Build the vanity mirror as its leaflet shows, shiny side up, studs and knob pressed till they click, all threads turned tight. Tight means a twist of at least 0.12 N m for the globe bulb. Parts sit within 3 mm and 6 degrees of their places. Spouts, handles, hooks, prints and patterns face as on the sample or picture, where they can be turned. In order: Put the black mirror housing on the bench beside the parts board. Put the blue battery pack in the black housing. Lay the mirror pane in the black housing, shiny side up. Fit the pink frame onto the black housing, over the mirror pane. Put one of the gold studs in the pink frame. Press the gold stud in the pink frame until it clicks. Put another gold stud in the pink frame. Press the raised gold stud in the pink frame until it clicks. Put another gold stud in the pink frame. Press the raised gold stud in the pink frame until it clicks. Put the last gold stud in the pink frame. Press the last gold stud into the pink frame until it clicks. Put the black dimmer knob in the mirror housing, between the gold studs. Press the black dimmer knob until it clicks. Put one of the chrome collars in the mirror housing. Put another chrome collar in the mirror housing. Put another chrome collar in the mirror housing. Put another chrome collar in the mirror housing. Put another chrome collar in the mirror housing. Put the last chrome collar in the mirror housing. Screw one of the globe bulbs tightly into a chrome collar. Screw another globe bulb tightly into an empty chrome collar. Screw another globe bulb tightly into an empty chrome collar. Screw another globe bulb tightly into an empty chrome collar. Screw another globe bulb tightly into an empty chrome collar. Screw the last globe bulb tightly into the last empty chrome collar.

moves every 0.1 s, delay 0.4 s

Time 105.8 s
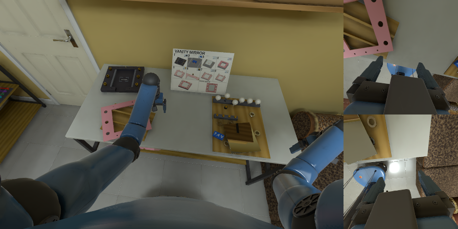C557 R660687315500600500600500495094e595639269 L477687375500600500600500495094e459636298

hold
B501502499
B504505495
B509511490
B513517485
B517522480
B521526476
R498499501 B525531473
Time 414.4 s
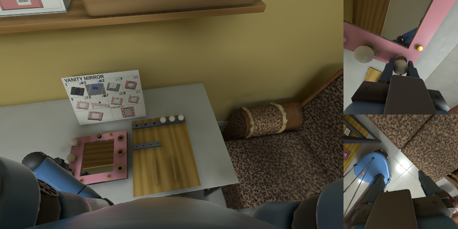C557 R628695225500600500590500456094e552653241 L373707291500600500537500407051e442653249

L500484500
L503473503
L509467507
L523477516500498500500
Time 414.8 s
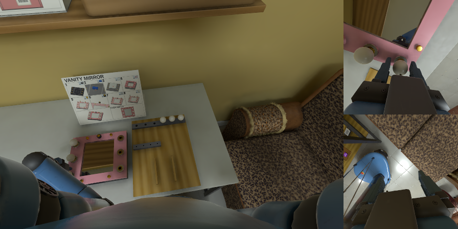C557 R628695225500600500590500456094e552653241 L373706291500600500536500407052e442653249

L536492525500497499500
L542500530499497499500
L543501531500496500500
L543502531500496500500
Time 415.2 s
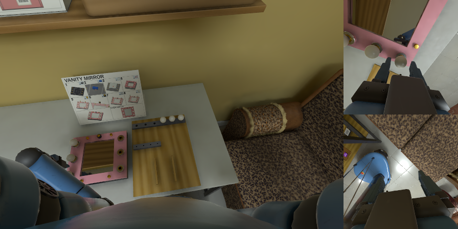C557 R628695225500600500590500456094e552653241 L376695293499600500536501407052e443653249

L542502531500496499500
L543502531501496499500
L543502531501496500500
L543502531500497500500
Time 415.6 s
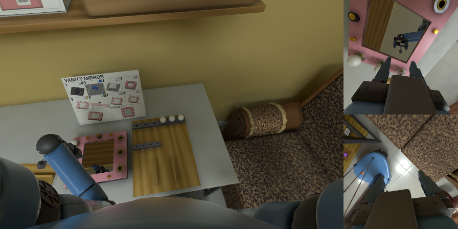C557 R628695225500600500590500456094e552653241 L395694306499600499541500409052e446653247

L542501531500497499500
L542501531501496499500
L543502532501496499500
L543502531500496499500
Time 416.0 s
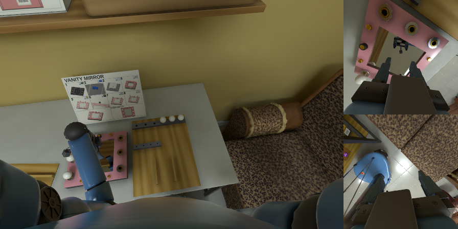C557 R628695225500600500590500456094e552653241 L411695318499600499546500411052e446653248

L543501531500496499500
L543501531501497500500
L543502532501497500500
L543501532500496499500
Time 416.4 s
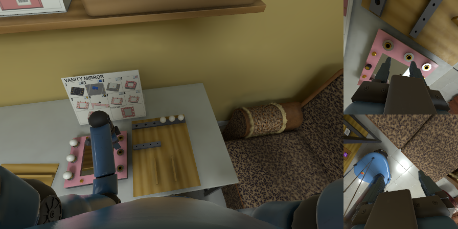C557 R628695225500600500590500456094e552653241 L430695331500600500550500414052e445653255

L543501531500496499500
L543501531501496499500
L542501531501496499500
L543501531500497500500
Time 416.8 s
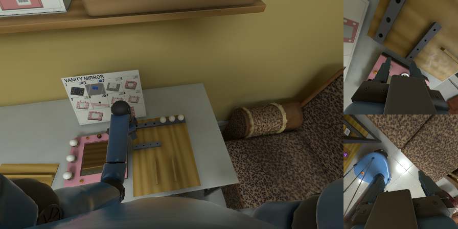C557 R628695225500600500590500456094e552653241 L449696345499600500555500416052e448651266

L542501530500497500500
L539502528501497499500
L534503525501497499500
L523507516
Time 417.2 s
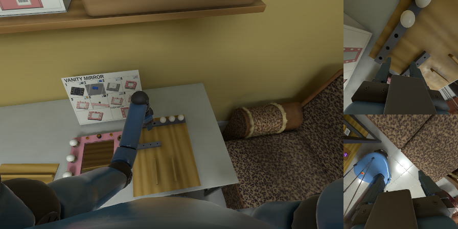C557 R628695225500600500590500456094e552653241 L470697360500600500560500420052e456644284

L511510507500499500500
L502507502
hold
L499500500
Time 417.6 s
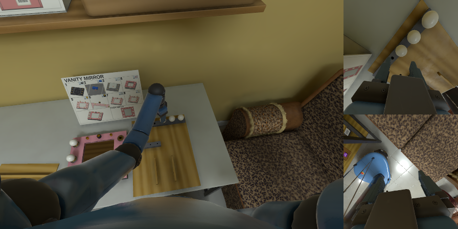C557 R628695225500600500590500456094e552653241 L486698372500600500564500423052e463637296

hold
L500501500
L498505500
L496510500
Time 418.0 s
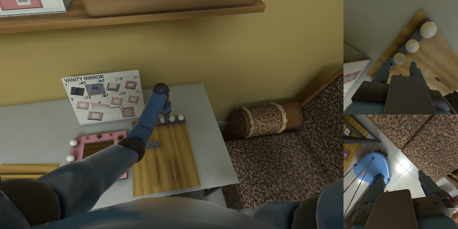C557 R628695225500600500590500456094e552653241 L488701373500600500564500423052e464636297

L497517500
L499522500
L500519500
L500513500
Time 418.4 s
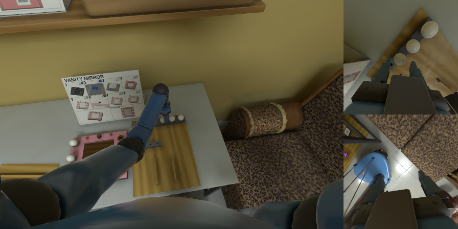C557 R628695225500600500590500456094e552653241 L487702373500600500564500423052e463636297

L500507500
hold
hold
L500499500501500500460
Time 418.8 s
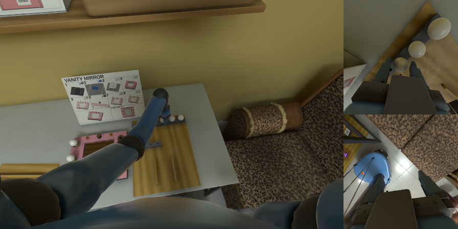C557 R628695225500600500590500456094e552653241 L487711373500600499564500423052e464635298

L500500500500500500460
L500500500500500500460
hold
hold
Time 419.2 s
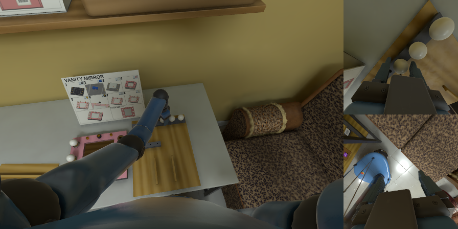C557 R628695225500600500590500456094e552653241 L487712373500600500564500423052e464635299

L500500499500500500460
L500498499
L500493500
L500485500
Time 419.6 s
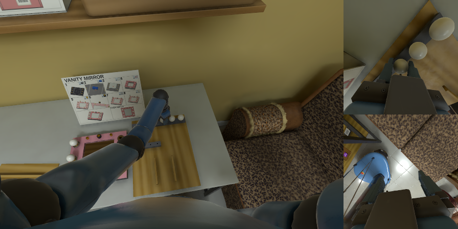C557 R628695225500600500590500456094e552653241 L487712373500600500564500423036e464635299

L499473499500499500500
L496466494500497500500
L486474481500492500500
L476486467499486500500
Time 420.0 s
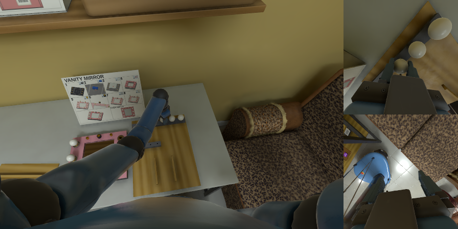C557 R628695225500600500590500456094e552653241 L487710373500600500564500423036e464635298

L471494460499483500500
L469497458499482500500
L469499458500482500500
L469499458500481500500
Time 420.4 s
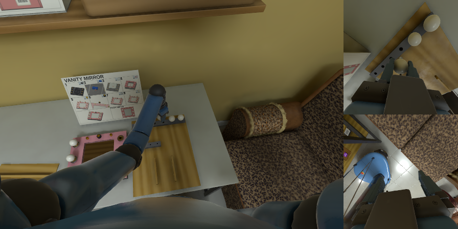C557 R628695225500600500590500456094e552653241 L481698365500600500573500432036e459642288

L470499458499481500500
L470499458499482500500
L469499458499482501500
L469498458499482501500
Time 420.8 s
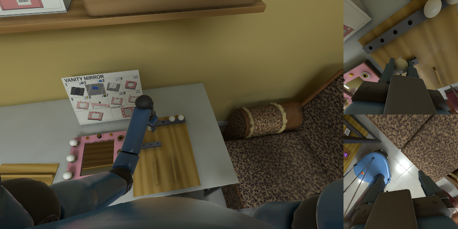C557 R628695225500600500590500456094e552653241 L468696347501600501589500454036e452650269

L469498459500482500500
L470498459500482500500
L470498459499482501500
L471499460499482501500
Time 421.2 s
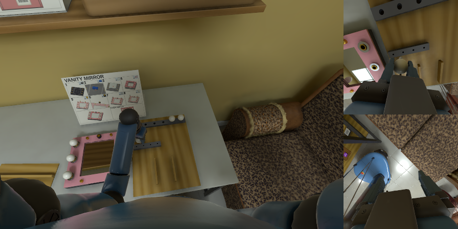C557 R628695225500600500590500456094e552653241 L456696331500600500597500477036e448653255

L473500462500483500500
L476502467500486500500
L484507479500491501500
L493511491499496501500
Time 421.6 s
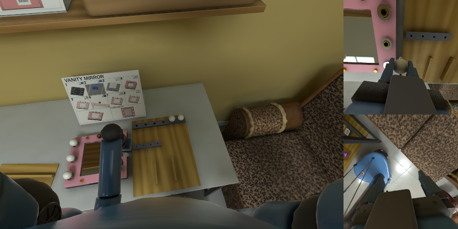C557 R628695225500600500590500456094e552653241 L443695313500600500600500505036e448653237

L498509498
hold
hold
hold
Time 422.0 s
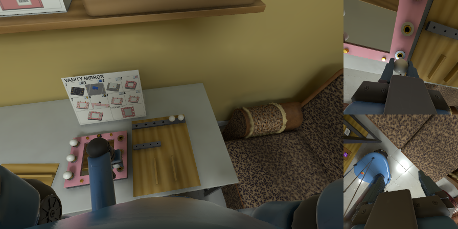C557 R628695225500600500590500456094e552653242 L434697301500600501597500523036e453651224

L500502500
L500505500501499500500
L501507500
L501507499500500500500
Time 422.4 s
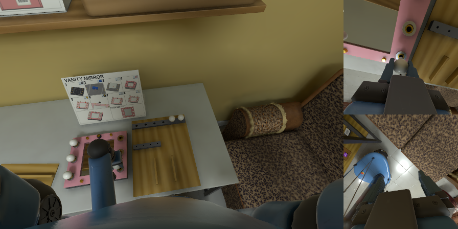C557 R628695225500600500590500456094e552653241 L434698300500600500597500523036e453651223

L500506500
L500505500
hold
hold
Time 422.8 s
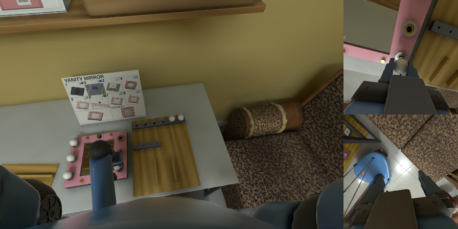C557 R628695225500600500590500456094e552653241 L434701300500600501597500524036e453650223

L500500500
hold
L500500500500500500504
L500503500
L500506500500502500500
L500504500500513500500
L500502499500526500500
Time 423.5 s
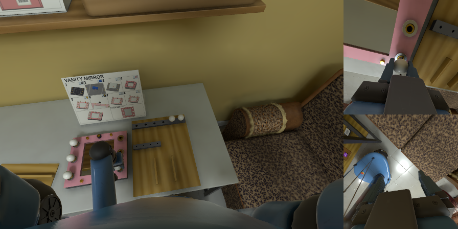C557 R628695225500600500590500456094e552653241 L434703300500600500597500524036e453650222

L500502499500539500500
L500502500500549500500
L500502499500554500500
L500502499500554500500
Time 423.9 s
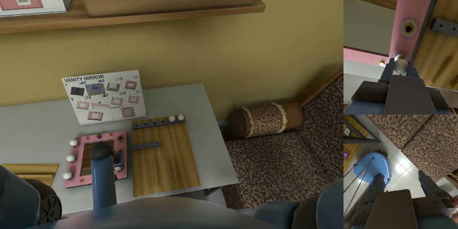C557 R628695225500600500590500456094e552653241 L434704300500600501599500516036e453650223

L500502499499555500500
L501502499499555500500
L501502499500555500500
L501502499500555500500
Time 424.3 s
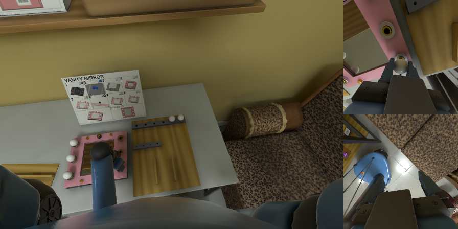C557 R628695225500600500590500456094e552653241 L434704300500600501586500450036e453650223

L501502499499554500500
L501502499499554500500
L501502498500555500500
L501502498500553500511
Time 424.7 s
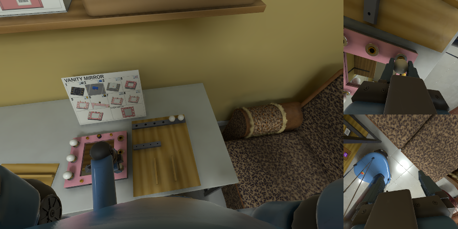C557 R628695225500600500590500456094e552653241 L434704301500600500511500401036e453650223

L501502498499544500500
L501502498499533500500
L500502498500519500500
hold
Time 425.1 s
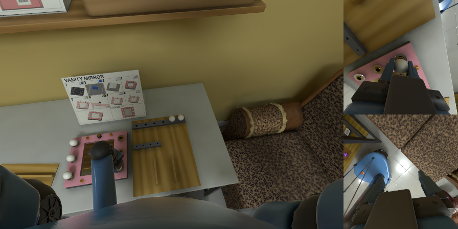C557 R628695225500600500590500456094e552653241 L434704301500600500435500424036e453650223

L500499500500501500500
hold
hold
hold
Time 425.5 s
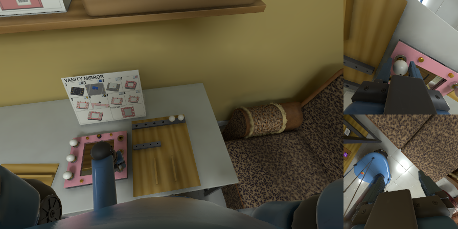C557 R628695225500600500590500456094e552653241 L434705300500600500410500456047e453650223

L500500500500488500500
L500500500500475500500
L500500500500463500500
L500500500500454500500
L500500500500450500500
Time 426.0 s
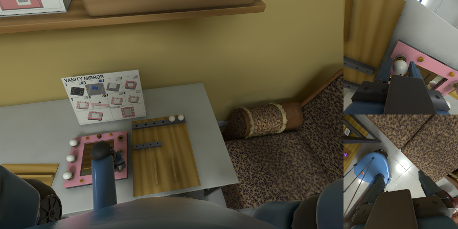C557 R628695225500600500590500456094e552653241 L434705300500600500410500457047e453650223

L500500500500449500500
L500500500500449500500
L500499500500449500500
L500499500500449500500
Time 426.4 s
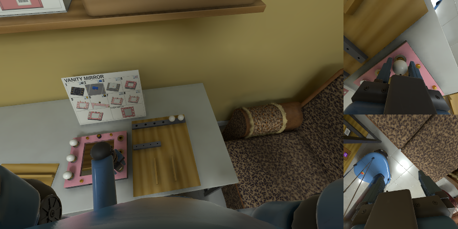C557 R628695225500600500590500456094e552653241 L434705300500600500453500412047e453650223

L500500500500449500500
L500500500500450500500
L500500500500450500500
L500500500500449500500
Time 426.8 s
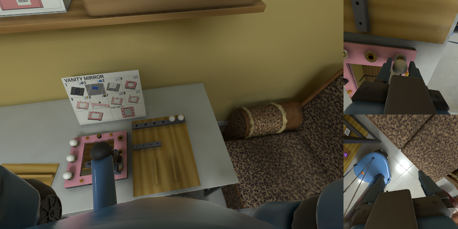C557 R628695225500600500590500456094e552653241 L434705300500600500529500404047e453650223

L500500500500449500500
L500500500500449500500
L500500500500449500500
L500500500500450500500
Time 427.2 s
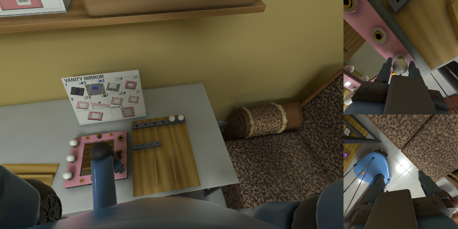C557 R628695225500600500590500456094e552653241 L434705300500600500587500452047e453650222

L500500500500450500500
L500499500500449500500
L500499500500449500500
L500500500500450500500
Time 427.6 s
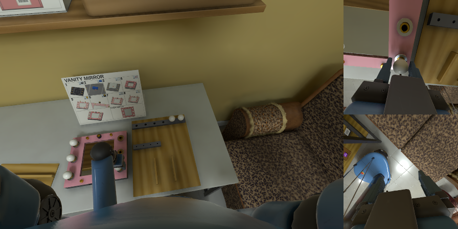C557 R628695225500600500590500456094e552653241 L434705300500600500596500527047e453650222

L500500500500449500500
L500500500500449500500
L500500500500449500500
L500500500500449500500
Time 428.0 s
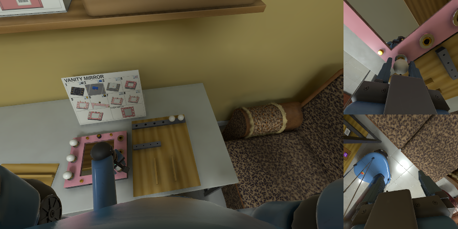C557 R628695225500600500590500456094e552653241 L434705300500600500550500587047e453650222

L500500500500449500500
L500500500500450500500
L500499500500450500500
L500499500500449500500
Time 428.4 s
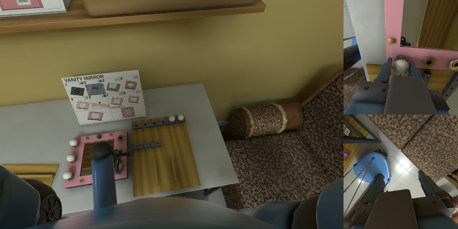C557 R628695225500600500590500456094e552653241 L434705300500600500475500597047e453650223

L500500500500451500494
L500500500500459500500
L500500500500469501500
L500500500500483501500
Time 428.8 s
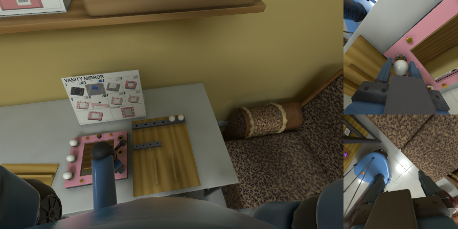C557 R628695225500600500590500456094e552653241 L434705300500600500414500552047e453651223

L500500500500495500500
L500500499500500500494
hold
L500500500500500500494
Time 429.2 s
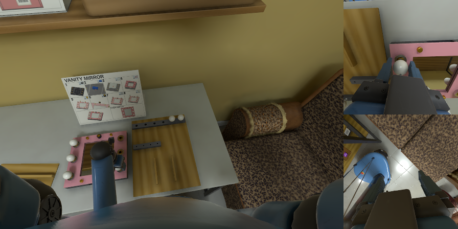C557 R628695225500600500590500456094e552653241 L434705300500600500400500498041e453650223

hold
L500500500500500500494
hold
hold
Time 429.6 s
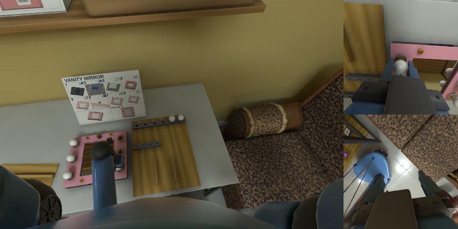C557 R628695225500600500590500456094e552653241 L434705300500600500400500497037e453650223

L500500500500512500500
L500500500500526500500
L500500500500538500500
L500500500500546500500
L500500500500549500500
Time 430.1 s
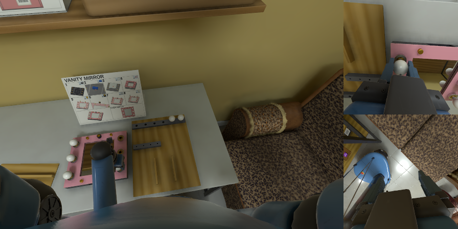C557 R628695225500600500590500456094e552653241 L434705300500600500400500504036e453650223

L500500499500548500500
L501500499500537500500
L501500499500524500500
L501500499500518500500
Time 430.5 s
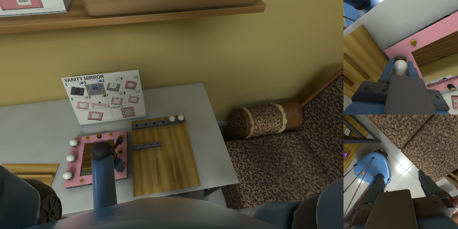C557 R628695225500600500590500456094e552653241 L434705300499600500423500564036e453650223

L501500499500517500500
L501500499500516500500
L501500499500519500500
L501500499500531499500
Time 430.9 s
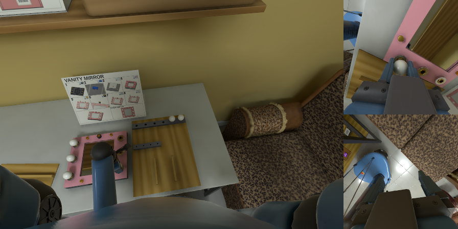C557 R628695225500600500590500456094e552653241 L434705300499600500458500591036e453650222

L501500499500541499500
L501500499500535500500
L501500499500524500500
L501500499500518500500
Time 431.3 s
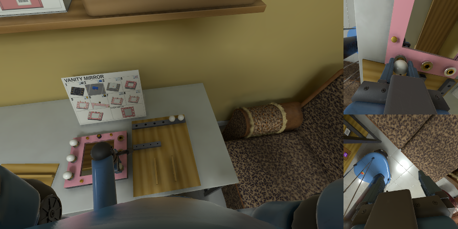C557 R628695225500600500590500456094e552653241 L434705300500600500492500600036e453650222

L501500498500517500500
L501500498500517500500
L501500498500519500500
L501500498500531500500
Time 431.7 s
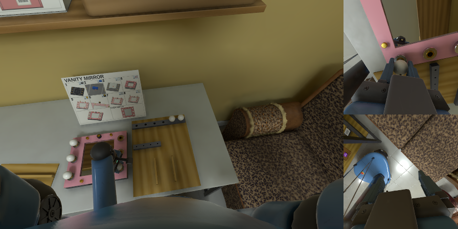C557 R628695225500600500590500456094e552653241 L434705300500600501531500595036e453650222

L501500498500541500500
L501500498499535500500
L501500498499523500500
L501500498500518500500
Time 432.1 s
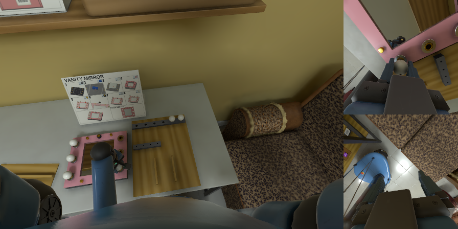C557 R628695225500600500590500456094e552653241 L434705300500600501564500577036e453650222

L501500498500517500500
L501500498499517500500
L500500498499519500500
L500500498500531500500
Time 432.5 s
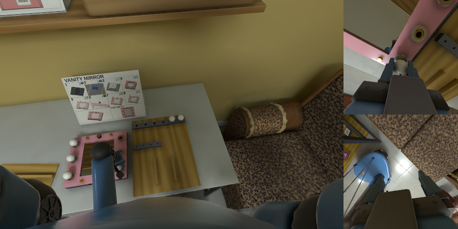C557 R628695225500600500590500456094e552653241 L434705301500600501590500544036e453650222

L500500498500543500500
L500500498499549500500
L500500498499551500500
L500500498500551500500
